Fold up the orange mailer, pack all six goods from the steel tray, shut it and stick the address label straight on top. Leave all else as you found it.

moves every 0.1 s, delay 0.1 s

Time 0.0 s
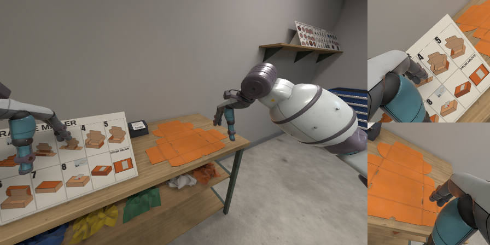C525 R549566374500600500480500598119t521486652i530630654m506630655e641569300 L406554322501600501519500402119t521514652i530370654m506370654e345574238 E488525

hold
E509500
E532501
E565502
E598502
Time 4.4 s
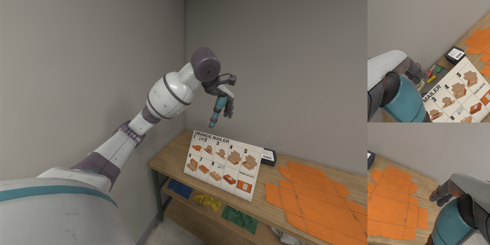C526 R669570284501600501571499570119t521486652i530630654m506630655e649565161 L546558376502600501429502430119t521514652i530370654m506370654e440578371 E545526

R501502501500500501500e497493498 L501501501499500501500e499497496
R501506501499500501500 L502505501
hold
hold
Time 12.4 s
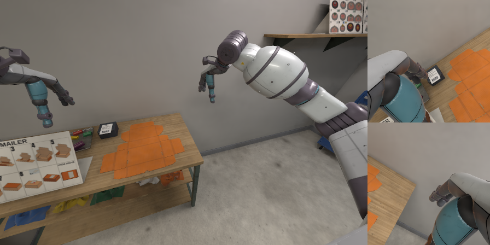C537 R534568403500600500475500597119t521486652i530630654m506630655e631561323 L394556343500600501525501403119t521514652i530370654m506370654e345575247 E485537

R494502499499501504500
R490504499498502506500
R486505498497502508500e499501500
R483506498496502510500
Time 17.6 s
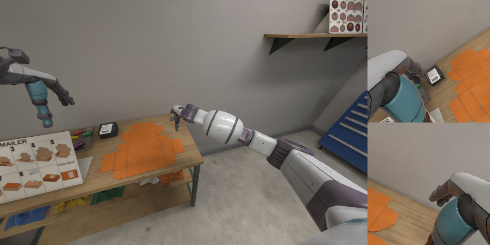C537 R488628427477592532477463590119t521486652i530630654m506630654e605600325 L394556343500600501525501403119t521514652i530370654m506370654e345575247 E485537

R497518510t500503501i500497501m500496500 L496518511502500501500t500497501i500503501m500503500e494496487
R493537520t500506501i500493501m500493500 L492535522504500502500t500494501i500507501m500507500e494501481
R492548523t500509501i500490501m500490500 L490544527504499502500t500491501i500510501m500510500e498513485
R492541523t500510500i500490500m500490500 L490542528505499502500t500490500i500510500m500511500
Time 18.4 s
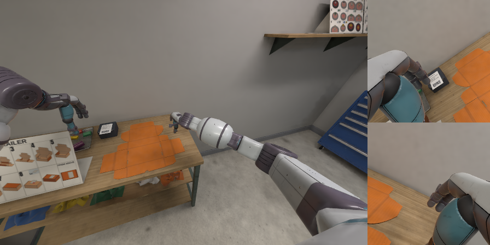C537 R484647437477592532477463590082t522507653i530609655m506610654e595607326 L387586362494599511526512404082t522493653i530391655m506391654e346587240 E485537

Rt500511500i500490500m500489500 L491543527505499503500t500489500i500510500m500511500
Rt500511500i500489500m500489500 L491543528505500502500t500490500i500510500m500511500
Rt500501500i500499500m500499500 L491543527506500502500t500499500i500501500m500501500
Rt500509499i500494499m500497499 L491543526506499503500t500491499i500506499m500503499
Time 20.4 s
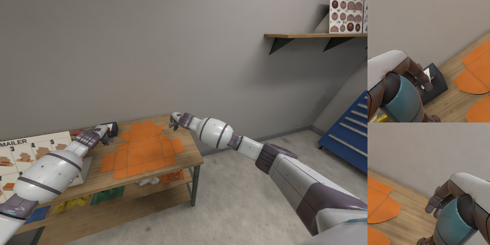C537 R484648437477592532477463590052t521521653i530594655m506594654e595607326 L374648402483593534526537411052t521478653i530406654m506405654e366616246 E485537

hold
hold
R500516498 L500515498
R500531496 L501530496
R500536495e497514492 L501536495e505511493
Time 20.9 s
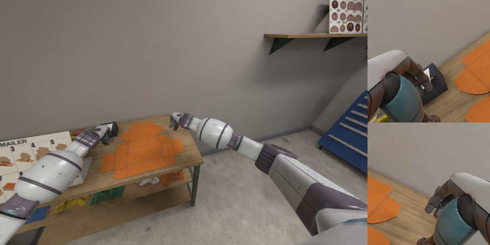C537 R484652437477592532477463590052t521521653i530594655m506594654e594610324 L374652402483593534526537411052t521478653i530406654m506405654e367618246 E485537

R500526498e498509495 L500526497
R500519498 L500518498
R500517497 L501517498
R500507500 L500508500
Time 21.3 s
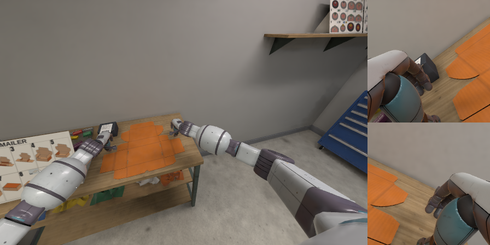C537 R485663435477592532477463590052t521521653i530594655m506594654e593614322 L374663400483593534526537411052t521478653i530406654m506405654e369621244 E485537

R500502501 L500502501
L500502500
hold
L500502500t500501501
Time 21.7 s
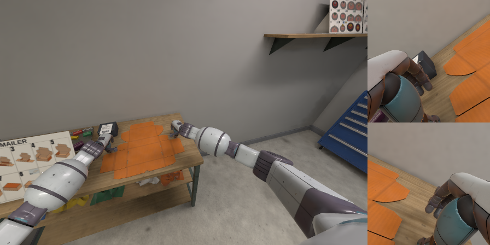C537 R484664435477592532477463590052t521522653i530594655m506594654e593614322 L374664400483593534526537411051t521477653i530406654m506405654e369621244 E485537

hold
L500501500
R500497501 L500499500t500502501
R500495501 L500497501
R500499500 L500500501t500503500
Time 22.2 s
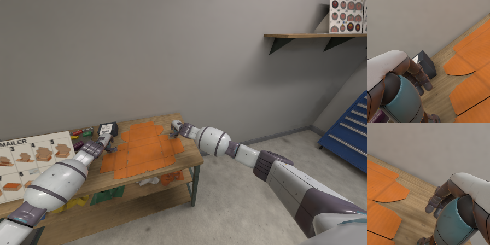C537 R485663435477592532477463590052t521522653i530594655m506594654e593614322 L374663400483593534526537411053t521479654i530406654m506405654e369621244 E485537

R500507500 L500506500
R500508500 L500507499t500500499
L499507500
Lt501502500
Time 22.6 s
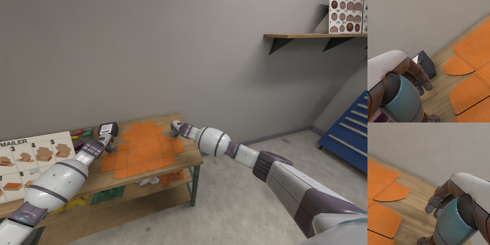C537 R484665436477592532477463590050t521523653i530594655m506594654e592614322 L374664401483593534526537411050t521476652i530406654m506405654e369621245 E485537

Lt501503501
hold
Rt500497500
R500503501 L499505501t501504501
R501502499t500496501 L500504499t501505501
R502501495 L501502495
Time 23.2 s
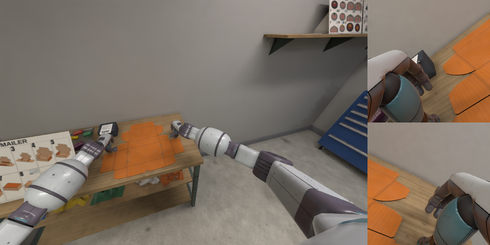C537 R485665435477592532477463590049t522524653i530594655m506594654e593614322 L374664400483593533526537411049t521475653i530406654m506405654e369621244 E485537

R504501487t500495501 L504501487t501507501
R507501479t500494501 L507500478
R509500473e520503487 L510501471t501508500
R510501470t500493500e523502486 L510501469500500501500t501507500
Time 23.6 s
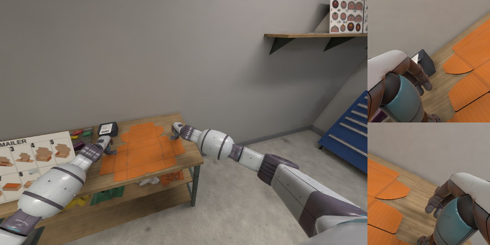C537 R487664427477592532477463590050t522523654i530594655m506594654e599616317 L377663391483593534526537411052t522478653i530406654m506405654e367622236 E485537

R510501469500499500500 L510502468
R510502469 L510502468e492499472
R510502469t499495500 L511502467e492498473
R510502469 L511502467500499500500e493498473
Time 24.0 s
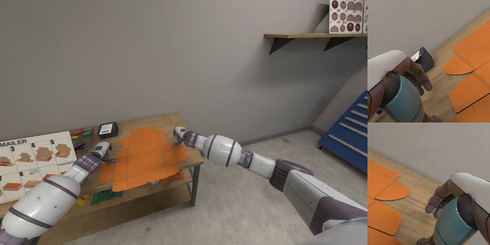C537 R492664414476592532476463590054t522520653i530594655m506594654e609617311 L381663378482592534526538411055t522481653i530406654m506405654e363622224 E485537

R510502468t499497500 L511502467t499501500
R509502470 L510502469
R507502477t500498500 L508502477
R505500487t500499500 L505499486t499501500
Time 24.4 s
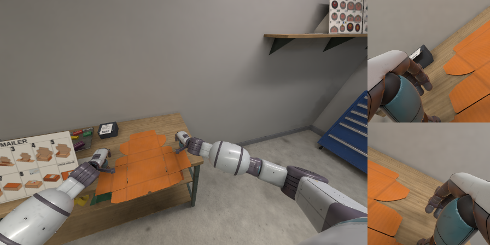C537 R495664401476592532476463590054t521520653i530594655m506594654e616618305 L385664365482592534527538411054t522480653i530406654m506405654e361622214 E485537

R501487497 L501486497t500500501
R499473504499499501500t500500501e505485510 L501474501500500500500t500499500i500501500m500501500
R500473505494497504500t500502500 L511475489505502499500t500494500i500504500m500505500
R503485500488494508500 L524486472509504498500t500491499i500508500m500508500
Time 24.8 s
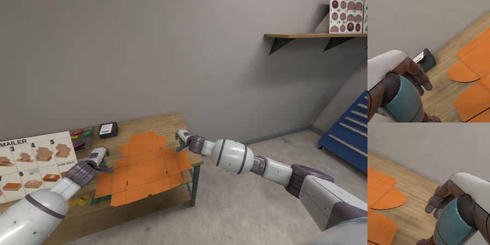C537 R495656401473592528475465590054t521519654i530594655m506594654e619613307 L388655362483591537526541412051t521479653i530407654m506407654e359619211 E485537

R505491497485493511500t500502500 L532492461512505497500t500489500i500509500m500505500e501502455
R506491497484492512500t500501500 L535493458514505497500t500496500i500504500m500505500e505504451
R506494498483492512500 L536495458514505497500t500497500i500503500m500504500
R505496498482492513500 L536497459514506496500i500501500m500501500
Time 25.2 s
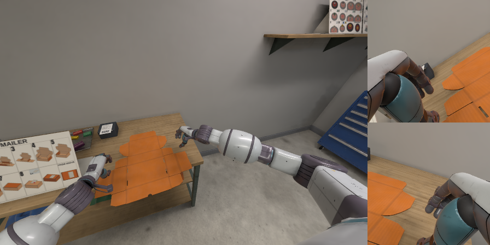C537 R497652399457590503469482593052t521521653i530594655m506594654e625602310 L402651346490583555522556420035t521470653i530415654m506415654e361621191 E485537

R505494499483492513500 L535496460514506496500t501490498i500507499m500502499
R506495499483492512500e503492502 L534497460513505497500t500498500i500501500m500501500e532516446
R505496498483492512500e498503500 L535498461514505497500t500495499i500502500m500502500e543520444
R504497497483493513500 L535499463514505498500t499504501i500497501m500500501e557525442
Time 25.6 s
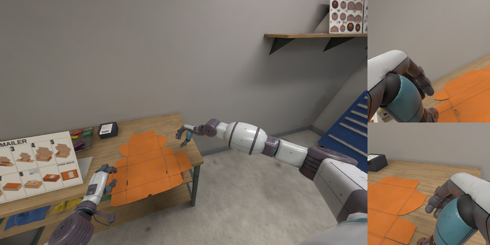C537 R498650397443578476460499592052t521522653i530594655m506594654e627598312 L417649330499571571519570431028t522465653i530418654m506416654e374628167 E485537

R503496499485494512500 L532502469513504499500e558523450
R503497499487494509500 L528504476512503499500e552518462
R503499499489494508500 L526507481511503500500t500501500e551517469
R501499499490495508500 L523508486510502500500e557518474
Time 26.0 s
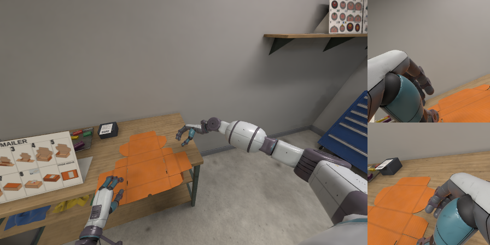C537 R499647396435562457452509587052t521522653i530594655m506594654e624601312 L430649319503557582517581444032t521468653i530416655m506416655e396636150 E485537

R501499498490496507500 L521510489509501501500e542513483
R502497499491496506500 L521510491508501501500e507501496
R502502498492496505500 L522512491508502501500e475492508
R500499500493497505500 L527515493512502502500e467494521
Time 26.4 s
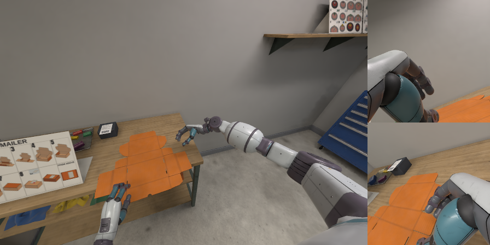C537 R499646395432549446445515582052t521522653i530594655m506594654e619605313 L439652315503546589515588454031t521468653i530416655m506416655e402638147 E485537

R500501499494497504500 L535524493516501504500e482506528
R500499499497498503500 L542530496519500506500e502519532
L545534499519500507500e517527536
L545535502519500507500e525530539
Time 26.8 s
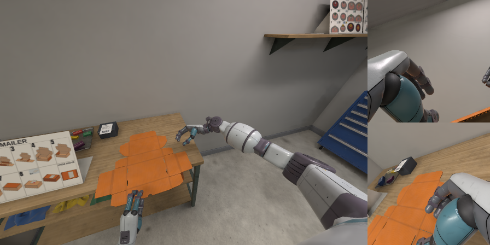C537 R500645394432544441442517580052t521522653i530594655m506594654e618607313 L456663313500521598507598479031t521468653i530416655m506416655e402644160 E485537

R501501500 L543534503518500506500e525528543
L528523503512500504500e514517532
Le503506514
hold
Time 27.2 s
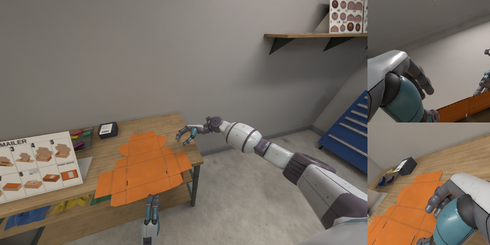C537 R500646394432544441442517580052t521522653i530594655m506594654e618607312 L468671313499502600501600498032t521468653i530416655m506416655e409652172 E485537

L499501500
L500500500
hold
hold
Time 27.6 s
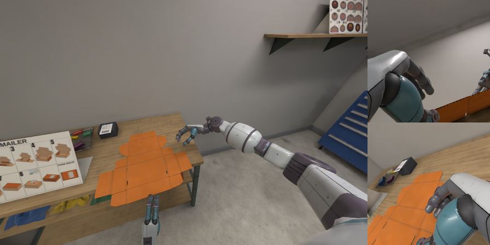C537 R500646394432544441442517580052t521522653i530594655m506594654e618607312 L468671313499503600501600497032t521468653i530416655m506416655e408652172 E485537

L500500499
L500500499
hold
hold
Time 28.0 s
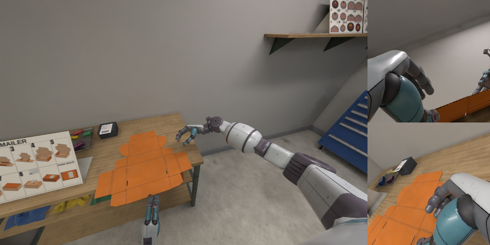C537 R500646394432544441442517580052t521522653i530594655m506594654e618607313 L468671313499503600501600497032t521468653i530416655m506416655e408652172 E485537

L499501512
L497501523500501500500t500499500i500502500m500502500
L496500527t500495500i500506500m500505500
L497501524m500506500e504505516
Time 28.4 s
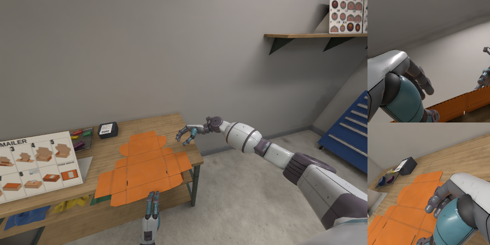C537 R500646394432544441442517580052t521522653i530594655m506594654e618607312 L467671321500503600501600497028t521466653i530419655m506418655e408654178 E485537

L498500514t500496500i500506500m500506500e505503508
Lt500496500i500506500m500506500
L500501499i500506500m500506500
Lt500496500i500506499m500506499
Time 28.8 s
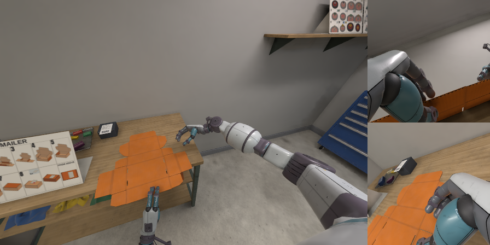C537 R500646394432544441442517580052t521522653i530594655m506594654e617607313 L466672325500503600501600497014t522461653i530426655m506426655e410655180 E485537

Lt500496500i500506499m500506499
Lt500496500i500505500m500505500
Lt500496500i500504500m500504500
Lt500496500i500504500m500504500
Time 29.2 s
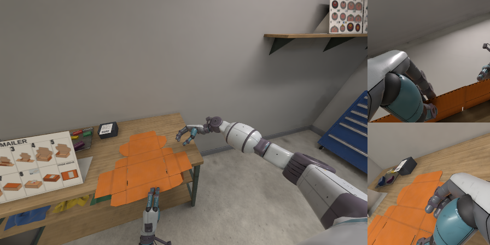C537 R500646394432544441442517580052t521522653i530594655m506594654e618607313 L466672325500503600501600497003t522456653i530433655m506433654e410655180 E485537

Lt500496500
Lt500496499i500502499m500501499
Lt501487495i499508496m500504497
Lt502478491i499514494m500507496
Lt503475490i499516493m500508496
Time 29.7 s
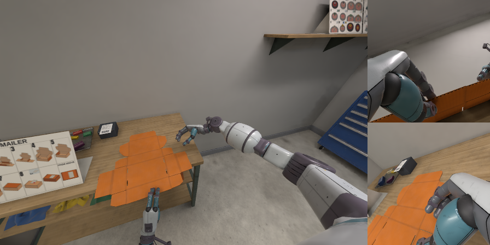C537 R500646394432544441442517580052t521522653i530594655m506594654e618607313 L466672325500503600501600497000t522454653i530435654m506434654e410655180 E485537

hold
hold
hold
R521501506 L511500503
R540501512 L523500506
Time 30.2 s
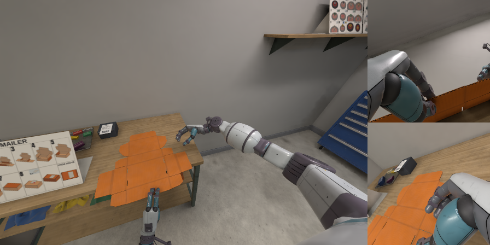C537 R503646395432544441442517580052t521522653i530594655m506594654e619607312 L468672325500503600501600497000t521453652i529435654m505435653e411655181 E485537

R543500513 L528499508
R532500509 L528499508
R517500505 L526500508e521508507
R505500502 L524501507500500500500
